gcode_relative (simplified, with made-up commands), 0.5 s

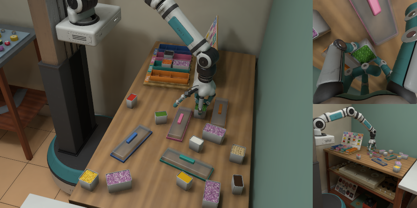R 705 -202 47, 0 0 -100, -5 100 0, 51, tips 0 -36 147, 110 -36 130, 18 26 147, -18 26 148, 20 7 94. Base. Camera 823 -1297 954, -22 74 -64, 95 30 2

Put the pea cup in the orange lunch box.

G91 G1 X-0.6 Y0.5 Z10.3 A0.0 B0.0 C0.0 S36.6
M100 (thumb) 0.0 -9.5 3.5
M100 (middle) 6.1 6.9 3.5
M100 (ring) -3.5 7.5 2.3
